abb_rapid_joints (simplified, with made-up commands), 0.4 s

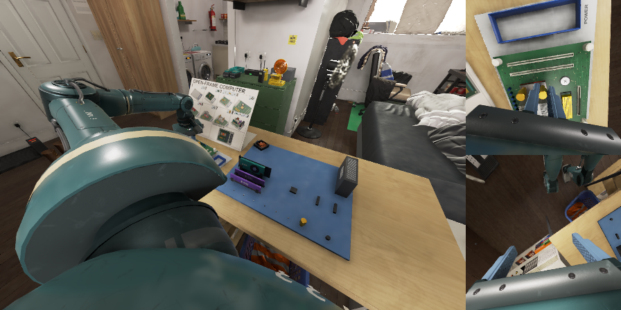R joints 113 67 -81 123 -65 109 -119, 328 -269 295, 1 1 -100, 0 100 1, 110. L joints 70 110 -89 90 96 -72 65, 225 651 68, 0 2 -100, -100 7 0, 16. Torso joints 379. Base. Head 57 40. Camera 75 71 497, 42 64 -64, 84 -54 0
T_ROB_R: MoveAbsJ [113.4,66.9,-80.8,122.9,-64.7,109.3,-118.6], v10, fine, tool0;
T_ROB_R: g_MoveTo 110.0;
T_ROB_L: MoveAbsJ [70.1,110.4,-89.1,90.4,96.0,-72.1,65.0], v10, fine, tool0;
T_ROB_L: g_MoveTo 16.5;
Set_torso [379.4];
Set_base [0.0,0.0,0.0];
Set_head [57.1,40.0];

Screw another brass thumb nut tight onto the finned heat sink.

T_ROB_R: MoveAbsJ [113.3,66.9,-80.9,122.9,-64.8,109.2,-118.6], v10, fine, tool0;
T_ROB_L: MoveAbsJ [72.0,109.9,-90.4,89.8,95.4,-73.4,46.6], v20, fine, tool0;
T_ROB_L: g_MoveTo 0.3;
Set_base [-0.1,-0.1,0.0];
